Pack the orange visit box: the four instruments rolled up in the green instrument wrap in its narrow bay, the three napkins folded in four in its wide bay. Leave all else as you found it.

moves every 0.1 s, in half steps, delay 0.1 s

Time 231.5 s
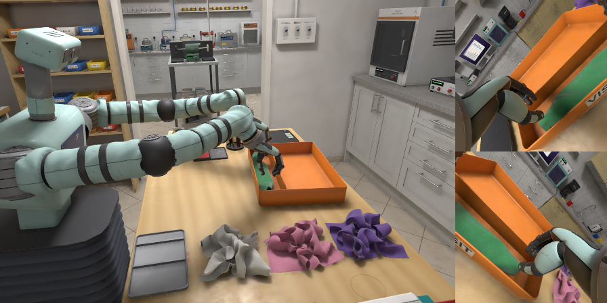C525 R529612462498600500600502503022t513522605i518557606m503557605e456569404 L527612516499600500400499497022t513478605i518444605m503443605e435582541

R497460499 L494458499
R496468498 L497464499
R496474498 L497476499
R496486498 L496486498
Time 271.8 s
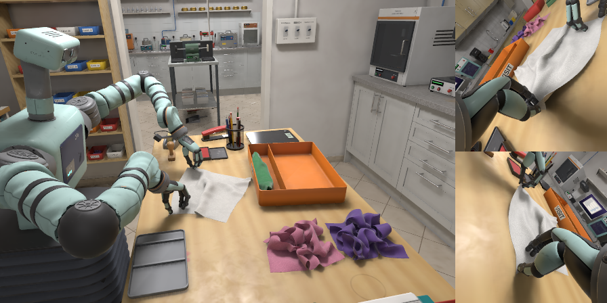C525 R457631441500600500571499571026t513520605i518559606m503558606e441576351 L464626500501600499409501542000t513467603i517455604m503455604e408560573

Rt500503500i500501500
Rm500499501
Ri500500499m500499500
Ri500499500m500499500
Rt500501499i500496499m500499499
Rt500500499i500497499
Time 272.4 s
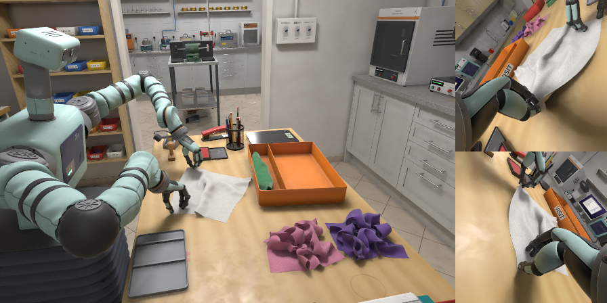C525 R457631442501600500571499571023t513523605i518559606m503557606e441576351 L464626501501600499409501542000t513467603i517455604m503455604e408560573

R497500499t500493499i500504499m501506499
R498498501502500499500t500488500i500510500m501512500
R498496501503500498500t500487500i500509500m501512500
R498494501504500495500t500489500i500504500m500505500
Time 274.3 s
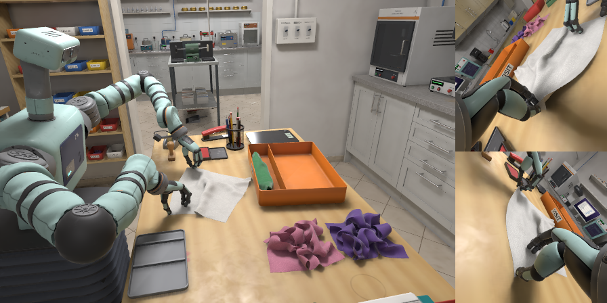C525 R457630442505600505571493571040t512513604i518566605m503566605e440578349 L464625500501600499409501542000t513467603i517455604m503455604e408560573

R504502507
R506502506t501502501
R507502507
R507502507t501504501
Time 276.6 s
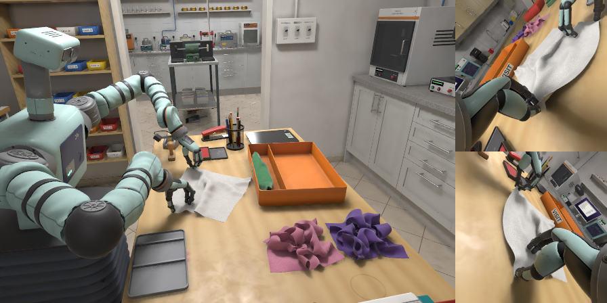C525 R460630445504600503571495571041t512511605i518566605m503565605e442578353 L464625501501600499409501542000t513467603i517455604m503455604e408560573

hold
Rt501497500
hold
R496504498t500500499i500497500m500497500
Rt500504500i500495500m500495500
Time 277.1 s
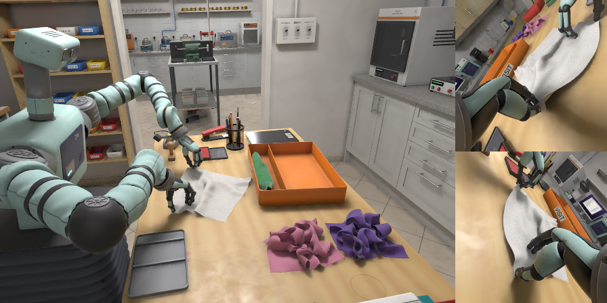C525 R460631445501600500571499571041t513511605i518565605m503565605e443577354 L464626501501600499409501542000t513467603i517455604m503455604e408560573

Rt500505500i500495500m500495500
Ri500495500m500495500
Rt500505500i500495500m500495500
Rt500505500i500495500m500495500
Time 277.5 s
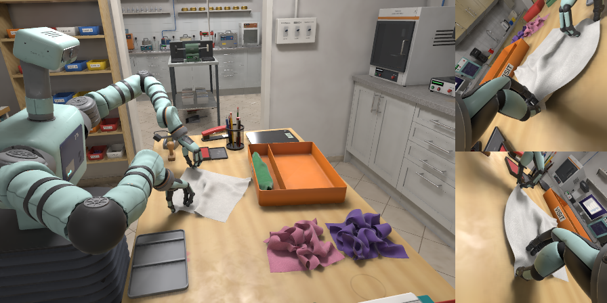C525 R460631445501600501571499571034t512513604i518559605m503559605e443577354 L464625500501600499409501542000t513467603i517455604m503455604e408560573

Ri500495500m500495500
Rt500506500i500495500m500495500
Ri500495500m500495500
Rt501506500i500494500m500494500
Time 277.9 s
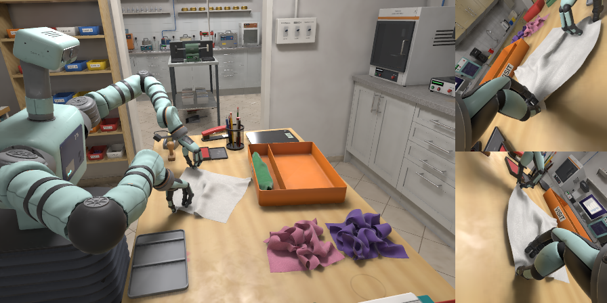C525 R460631445501600501571499571026t512515605i518554606m503553605e443577354 L464625500501600499409501542000t513467603i517455604m503455604e408560573

Rt501507500i500494500m500494500
Rt501507500i500494500m500494500
Rt501507500i500493500m500494500
Rt500507499i500492499m500494499
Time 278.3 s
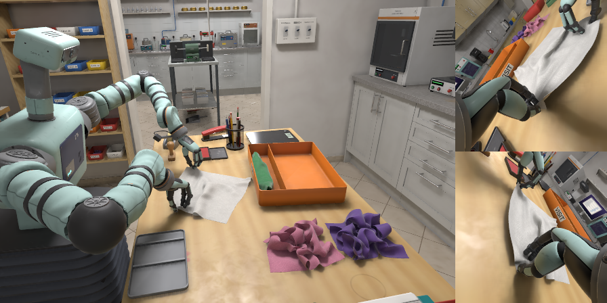C525 R460631445501600501571499571016t512519605i518549606m503547606e443577354 L464625500501600499409501542000t513467603i517455604m503455604e408560573

Rt500507500i500491498m500494500
Rt500506500i500492498m500494500
Rt500506500
Rt500507499
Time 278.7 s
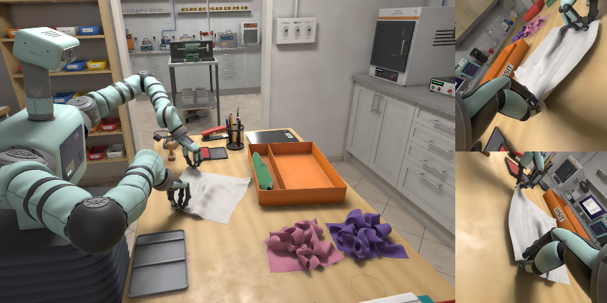C525 R460631445501600501571499571001t512526605i518540605m503540606e443577354 L464625500501600499409501542000t513467603i517455604m503455604e408560573

Rt500508499
Rt501504499i499498499m501498499
Rt501508498i499495498m501497498
Rt501512496i498493497m501496497
Rt501514495i498492496m500495497
Rt501514496
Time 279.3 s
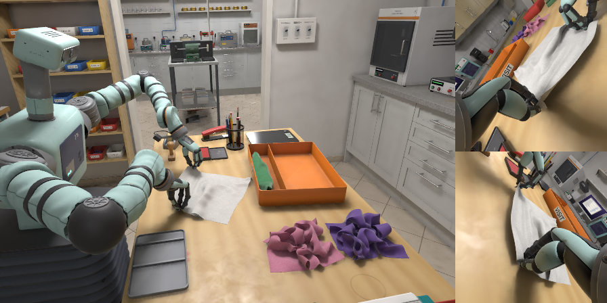C525 R460631445501600501571499571000t512528605i518539604m504539606e443577354 L464625500501600499409501542000t513467603i517455604m503455604e408560573

hold
hold
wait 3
R499500498
R499496498
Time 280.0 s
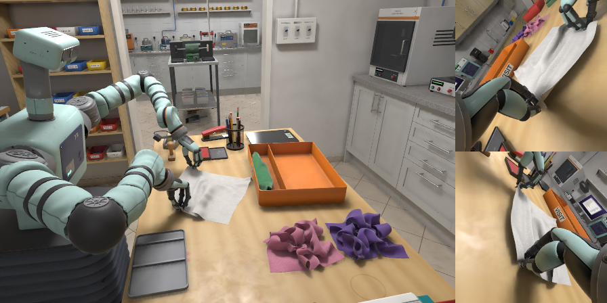C525 R460631445501600501571499571000t511529605i516540604m502539605e443577354 L464625500501600499409501542000t513467603i517455604m503455604e408560573

R499488498
R499480498
R499478498
R501478497
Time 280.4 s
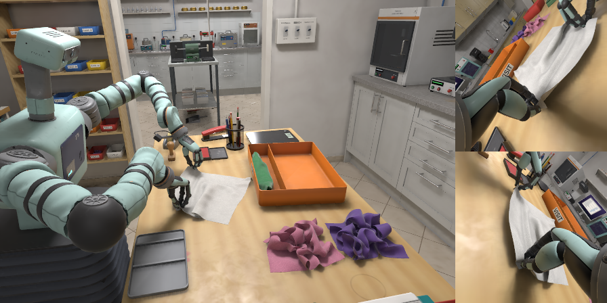C525 R460629445501600501571499571000t511529605i516540604m502539606e443576353 L464626500501600499409501542000t513467603i517455604m503455604e408560573

R505478497
R507480496
R506484494
R504488495
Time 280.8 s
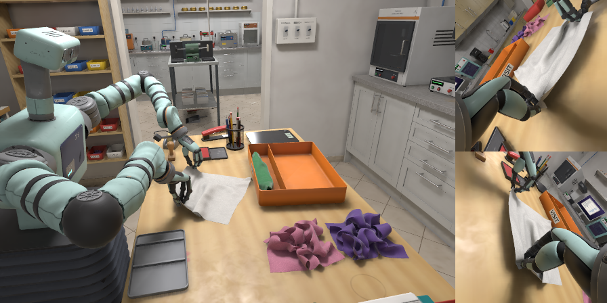C525 R461625444501600501571499571000t511529605i516540604m502539606e442573353 L464625500501600499409501542000t513467603i517455604m503455604e408560573

hold
R500496500
hold
hold
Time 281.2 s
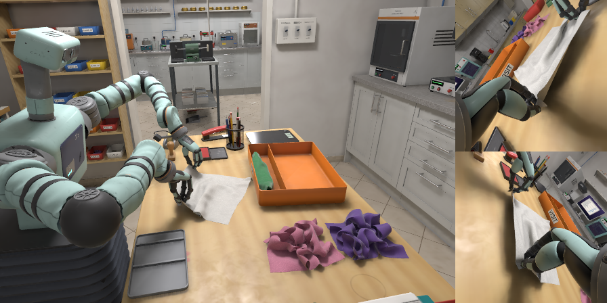C525 R462623443501600501571499571000t511529605i516540604m502539606e442572352 L464625500501600499409501542000t514467603i517455604m503455604e408560573

hold
R503488498500502500500 L497488499
R512480497499506498500 L498476497501498497500
R519470497501508497500 L498464497501496497500
R524462497501508497500 L498454497501496497500
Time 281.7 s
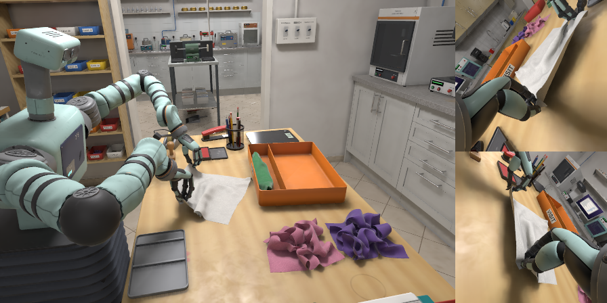C525 R464621443501600501572499569000t511529605i516540604m502539606e442571352 L464623500502600499409502542000t514467603i517455604m503455604e408559573

R526458495501510497500 L498452494501496497500
R525458494500510496500 L498452494501496497500
R520456494500508496500 L500452496502496496500
R516454495500508496500 L498450497
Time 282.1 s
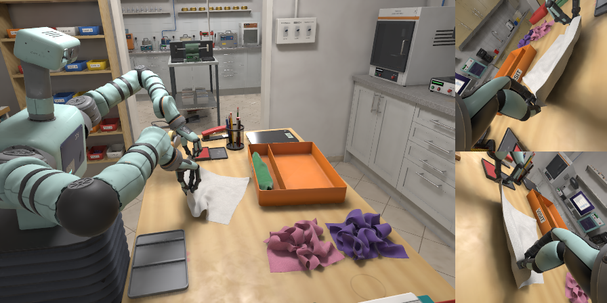C525 R470613442504600501577497564000t511529605i516540604m502539606e442567353 L464614499504600500408504539000t514467603i517455604m503456604e406554573

R514454496500506493500 L500450496501498494500
R513452494502502492500 L504450495502500492500
R510450494502500492500 L506450494502500492500
R510450494501500490500 L508450495502500492500
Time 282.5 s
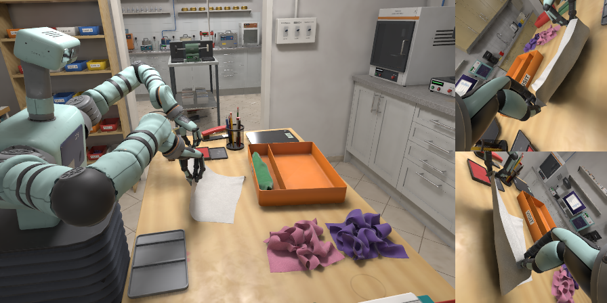C525 R473603441508600501579493561000t511529605i516540604m502538605e441562352 L465603498508600501408507538000t514467603i517455604m503456604e405549572

R510450494501500490500 L511450495502500492500
R508450495502500492500 L511450495501500490500
R506450494502500492500 L508452495499500491500
R503450493499500491500 L507452496502500492500
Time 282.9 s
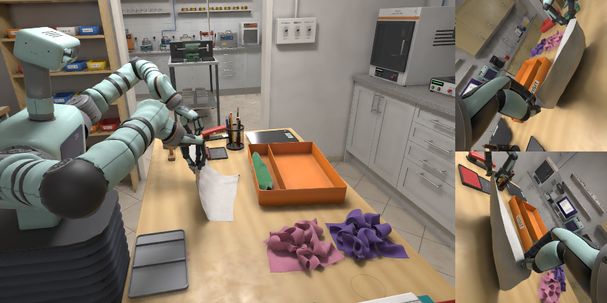C525 R476593440515599502578487561000t511529605i516540604m502538605e439557351 L468593497515599502408513538000t514467603i517455604m503456604e404545571

R501450494499500491500 L504452495502500492500
R498452494502500492500 L500452496501500490500e493480493
R493454493502500492500 L494452494501500490500
R488454493501500490500 L488454493501500490500
